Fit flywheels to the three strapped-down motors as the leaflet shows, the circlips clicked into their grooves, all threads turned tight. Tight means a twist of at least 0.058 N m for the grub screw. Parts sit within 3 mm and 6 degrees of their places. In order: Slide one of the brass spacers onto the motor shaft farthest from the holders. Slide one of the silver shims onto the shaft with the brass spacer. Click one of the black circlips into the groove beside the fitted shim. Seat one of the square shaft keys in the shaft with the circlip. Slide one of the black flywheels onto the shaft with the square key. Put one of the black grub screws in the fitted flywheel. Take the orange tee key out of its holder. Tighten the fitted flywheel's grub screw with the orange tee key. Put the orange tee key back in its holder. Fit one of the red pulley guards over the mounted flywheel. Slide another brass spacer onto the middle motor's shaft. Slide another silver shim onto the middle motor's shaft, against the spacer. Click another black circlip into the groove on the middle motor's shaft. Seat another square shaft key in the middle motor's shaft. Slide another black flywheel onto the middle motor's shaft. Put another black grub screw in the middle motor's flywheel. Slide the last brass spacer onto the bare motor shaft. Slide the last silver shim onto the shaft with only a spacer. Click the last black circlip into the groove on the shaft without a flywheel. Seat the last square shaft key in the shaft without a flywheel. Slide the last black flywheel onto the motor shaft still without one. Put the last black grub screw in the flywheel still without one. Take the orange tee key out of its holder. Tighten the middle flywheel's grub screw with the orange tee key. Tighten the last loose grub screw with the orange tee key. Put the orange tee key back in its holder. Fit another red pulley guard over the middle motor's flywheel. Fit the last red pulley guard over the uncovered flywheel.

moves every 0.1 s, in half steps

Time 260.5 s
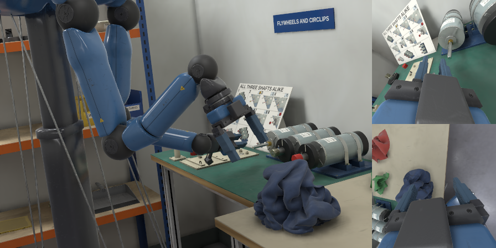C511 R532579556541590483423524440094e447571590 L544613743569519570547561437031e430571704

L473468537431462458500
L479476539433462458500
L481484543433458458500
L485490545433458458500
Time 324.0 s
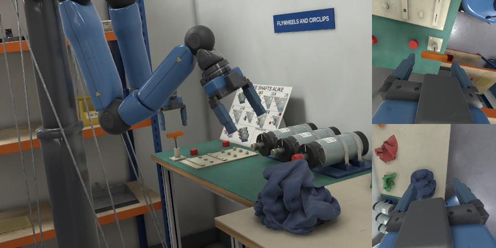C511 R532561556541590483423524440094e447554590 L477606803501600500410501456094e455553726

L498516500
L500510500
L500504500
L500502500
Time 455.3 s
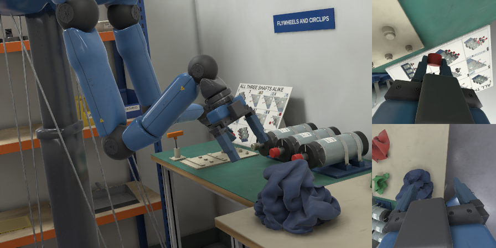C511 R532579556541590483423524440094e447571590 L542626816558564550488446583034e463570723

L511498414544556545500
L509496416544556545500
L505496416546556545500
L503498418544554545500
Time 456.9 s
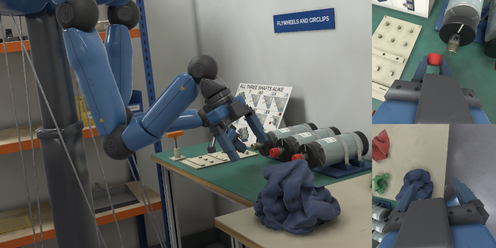C511 R532579556541590483423524440094e447571590 L543623741554569548554515417034e433572701

L519498463516526511500
L526498489508512506500
L522500501504506502500
L514500506
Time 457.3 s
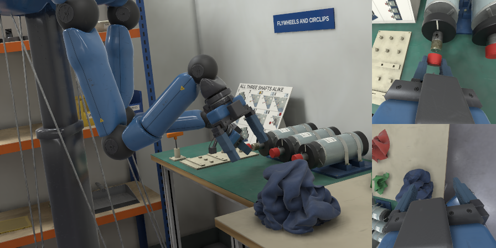C511 R532579556541590483423524440094e447571590 L548623737556568546541526412034e435572702

L508500504500500500500
L504500502
hold
hold
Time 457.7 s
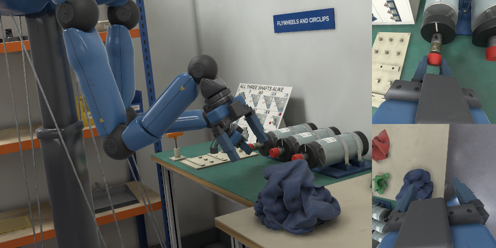C511 R532579556541590483423524440094e447571590 L549623737556568546541526412034e437572702

hold
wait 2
L506500504
L514500506
L514500506
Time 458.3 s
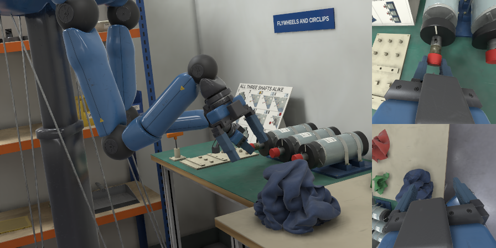C511 R532579556541590483423524440094e447571590 L551623738556568546541526413034e438573702

L510502506
L506500504
hold
hold
hold
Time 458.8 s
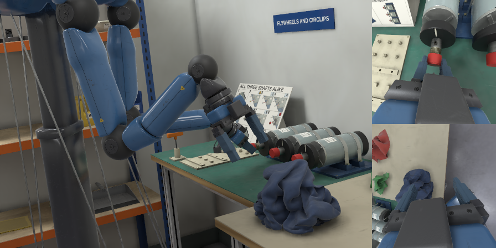C511 R532579556541590483423524440094e447571590 L552623739556568546541526413034e440573702

L510500504
L518500509
L518500509
L512500506
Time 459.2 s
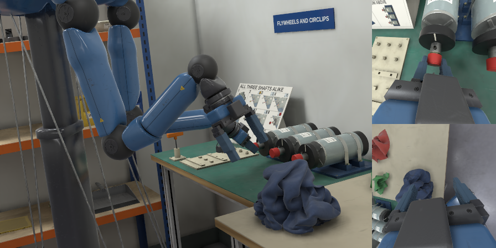C511 R532579556541590483423524440094e447571590 L555623740556568546541526412034e443573703

L510500506
L508500506
L510500506502500498500
hold
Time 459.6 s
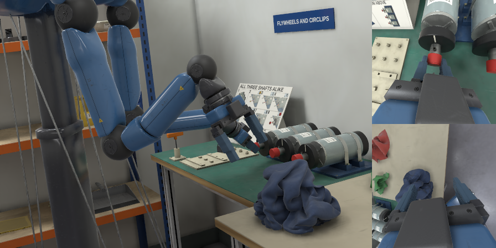C511 R531579556541590484423524440094e447571590 L555623740556568547541526413034e444573703

hold
L504500502
L500500502500500498516
hold
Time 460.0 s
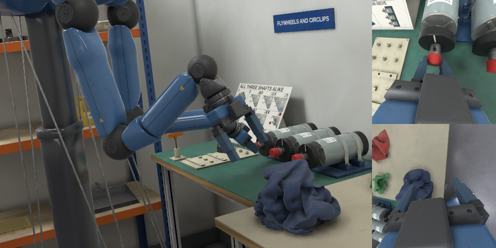C511 R532579556541590483423524440094e447571590 L555623740556568547541526413034e444573703

hold
hold
hold
hold
hold
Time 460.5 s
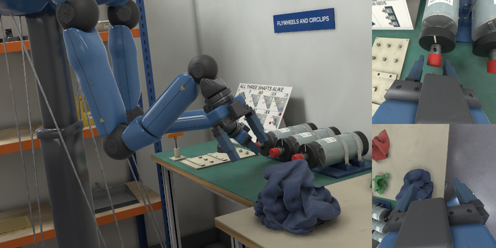C511 R532579556541590483423524440094e447571590 L555623740557568547542526413050e444573703

L500498498
hold
hold
hold
L488486490
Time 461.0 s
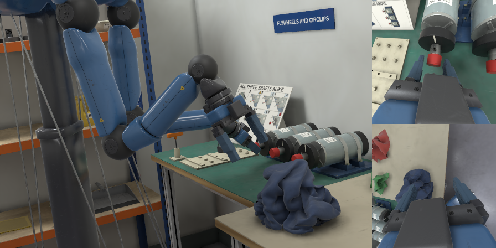C511 R532579556541590483423524440094e447571590 L555623740557568547542526413050e444573703

L475470483500500500540
L471448481500502500540
L469428485502502500540
L470414493502500502540
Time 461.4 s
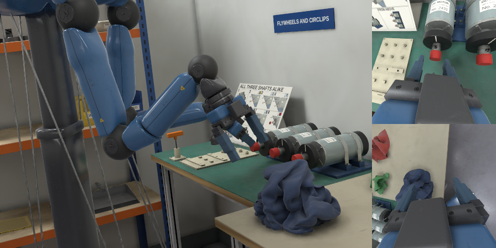C511 R532579556541590483423524440094e447571590 L549612736557568547541526412050e436572702

L474412499500498504540
L480426501498498502534
L486444502500500500500
L490462502
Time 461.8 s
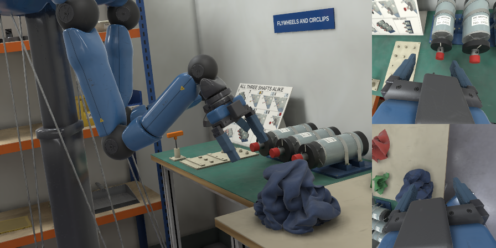C511 R532579556541590483423524440094e447571590 L544596736556568547541526413090e434572702

L494476500500500498500
L498484500
L498490502
L498494502
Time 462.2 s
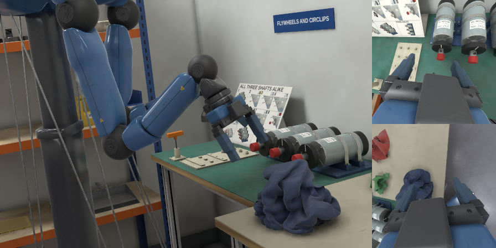C511 R532579556541590483423524440094e447571590 L544592736557568547541526413094e433572702

L498496500
hold
hold
hold
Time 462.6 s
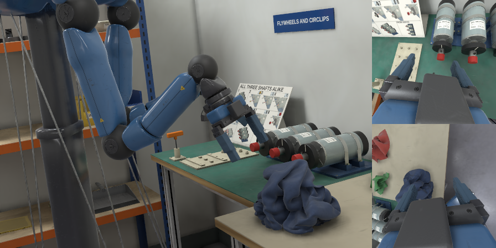C511 R532579556541590483423524440094e447571590 L543591736557568547541526413094e433572702

hold
hold
hold
hold
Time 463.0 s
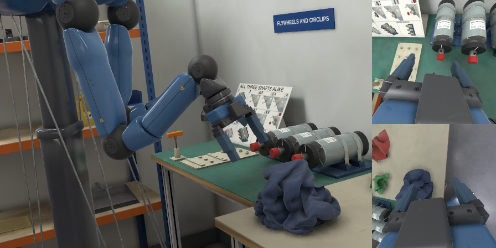C511 R532579556541590483423524440094e447571590 L543591736556568547541526413094e433572702

hold
hold
hold
hold
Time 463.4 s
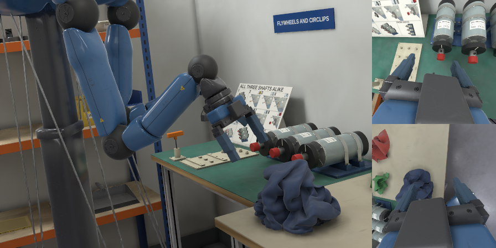C511 R532579556541590483423524440094e447571590 L543591736556568547541526413094e433572702

done
